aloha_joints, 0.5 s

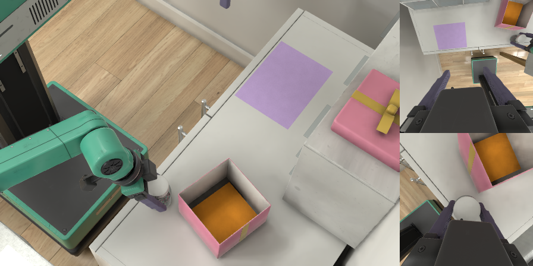R joints 60 42 -76 112 59 -71 22, 501 -60 38, 26 26 -93, 72 -70 0, 55. L joints -26 139 48 89 133 -99 34, 453 257 352, 0 0 -100, 0 -100 0, 80. Torso joints 682. Camera 824 -370 1150, -27 38 -89, 80 61 1
[-0.451, 2.428, 0.837, 1.551, 2.326, -1.729, 0.589, 1.00, 1.044, 0.741, -1.327, 1.949, 1.031, -1.243, 0.378, 0.69, 0.682]

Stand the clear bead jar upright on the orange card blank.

[-0.452, 2.428, 0.837, 1.550, 2.325, -1.729, 0.588, 1.00, 1.212, 0.730, -1.219, 1.991, 1.221, -1.423, 0.391, 0.50, 0.682]
